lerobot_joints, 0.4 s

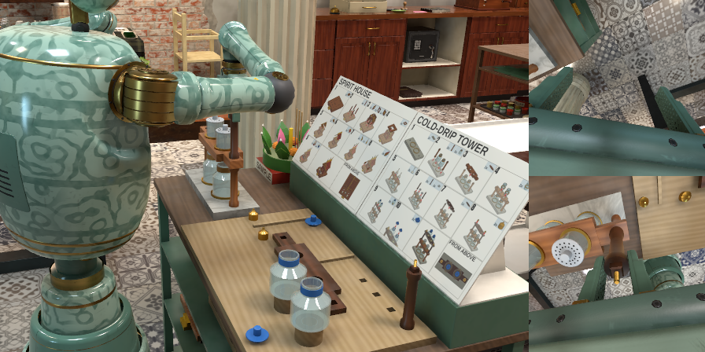R joints 89 14 -71 87 133 -136 -31, 491 -41 1056, -1 -1 -100, -46 -89 1, 28. L joints 82 82 -63 120 139 -126 108, 375 397 1064, 0 0 -100, -43 90 0, 110. Torso joints 340. Base. Camera -643 -1175 1520, 69 62 -37, 67 -74 2
{"right_j1.pos": 89.0, "right_j2.pos": 14.1, "right_j3.pos": -70.8, "right_j4.pos": 86.6, "right_j5.pos": 132.9, "right_j6.pos": -136.5, "right_j7.pos": -31.0, "right_grip.pos": 26, "left_j1.pos": 81.7, "left_j2.pos": 81.9, "left_j3.pos": -63.2, "left_j4.pos": 119.7, "left_j5.pos": 138.7, "left_j6.pos": -126.4, "left_j7.pos": 107.7, "left_grip.pos": 100, "t1.pos": 339.6, "forward.pos": 0.0, "left.pos": 0.0, "turn_left.pos": 0.0}

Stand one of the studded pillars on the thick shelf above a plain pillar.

{"right_j1.pos": 88.5, "right_j2.pos": 14.1, "right_j3.pos": -70.7, "right_j4.pos": 86.7, "right_j5.pos": 132.3, "right_j6.pos": -136.3, "right_j7.pos": -31.2, "right_grip.pos": 39, "left_j1.pos": 81.7, "left_j2.pos": 81.9, "left_j3.pos": -63.2, "left_j4.pos": 119.7, "left_j5.pos": 138.8, "left_j6.pos": -126.4, "left_j7.pos": 107.7, "left_grip.pos": 100, "t1.pos": 339.6, "forward.pos": 0.1, "left.pos": 0.2, "turn_left.pos": 0.0}
